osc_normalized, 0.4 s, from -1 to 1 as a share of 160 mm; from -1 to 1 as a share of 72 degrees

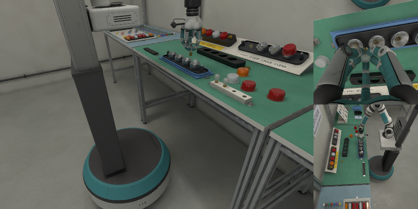R 430 -92 922, 0 -1 -100, 87 50 0, 20, tips 0 -18 146, 16 -5 146, 10 14 146, -11 15 147, -17 -5 147. Base. Camera -92 -882 1167, 31 79 -53, 92 -40 -6

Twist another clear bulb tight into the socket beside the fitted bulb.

[0.008, 0.218, -0.180, -0.001, -0.001, 0.118, 0.93, 0.000, 0.000, 0.000, 0.000, 0.000, 0.000, 0.000, 0.000, 0.000, 0.000, 0.000, 0.000, 0.000, 0.000, 0.000, 0.000, 0.000, 0.000]
